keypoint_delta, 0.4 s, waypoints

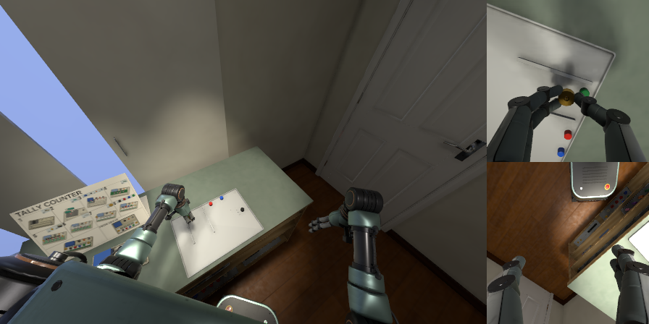R 346 650 246, 0 100 0, -97 0 23, 126, tips 0 -75 146, 12 74 147, -12 74 147. L -291 807 378, 0 100 0, -74 0 68, 16, tips 0 17 145, 12 -15 146, -12 -17 147. Base. Head 14 46. Camera 1664, 0 72 69, 100 0 0

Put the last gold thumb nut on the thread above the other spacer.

R500500500 L480500482506501478495501519t500488495i500508497m500512496 B500500500
